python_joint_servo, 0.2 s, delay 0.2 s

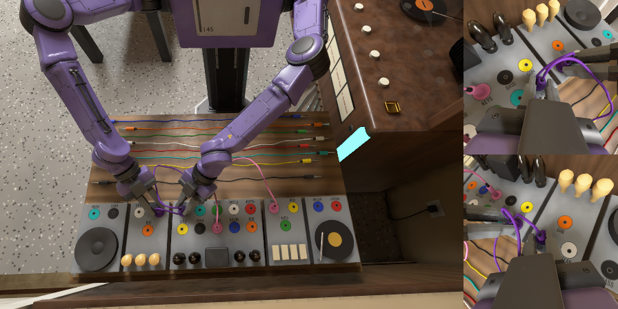R joints 119 38 31 87 -25 -13 -34, 671 -223 74, 58 41 -71, 58 -81 0, 22. L joints 98 -4 58 57 -73 -28 28, 672 -139 74, 51 -49 -70, -70 -72 0, 22. Torso joints 697. Base. Camera 798 -12 802, -37 2 -93, 3 100 2
right.servo_j([2.075, 0.668, 0.535, 1.524, -0.435, -0.227, -0.592])
right.gripper.move(0.022)
left.servo_j([1.707, -0.073, 1.004, 0.986, -1.268, -0.482, 0.488])
left.gripper.move(0.022)
torso.move(0.697)
base.move(0.000, 0.000, 0.000)

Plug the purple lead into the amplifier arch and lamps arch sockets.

right.servo_j([2.107, 0.670, 0.518, 1.545, -0.433, -0.232, -0.581])
left.servo_j([1.741, -0.056, 0.998, 1.030, -1.268, -0.485, 0.513])
